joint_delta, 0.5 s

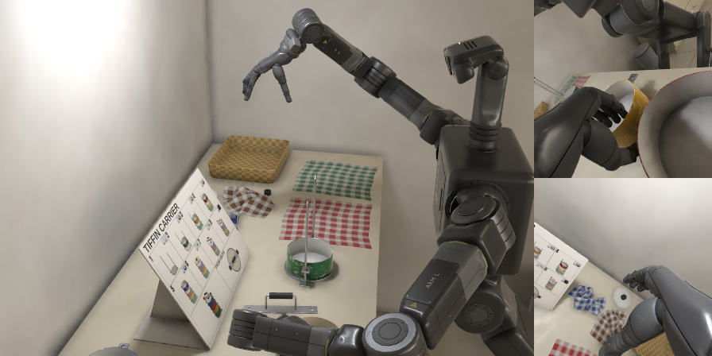R joints 113 44 -71 84 -102 97 -142, 538 -252 456, 0 0 -100, 100 0 0, 96, tips 15 -12 123, 21 106 124, 4 106 125, -13 107 122, -28 104 102. L joints 62 61 -78 85 127 -86 -111, 359 283 41, -9 -23 -97, 56 79 -24, 44, tips 15 -17 124, 21 -76 126, 4 -76 126, -13 -76 122, -28 -79 109. Torso joints 300. Base. Camera 243 1237 954, 18 -88 -44, -98 -20 0

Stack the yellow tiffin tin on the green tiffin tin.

L500500500501500500501479t500491501i500514500m500512500r500512500l500511500 B500500500
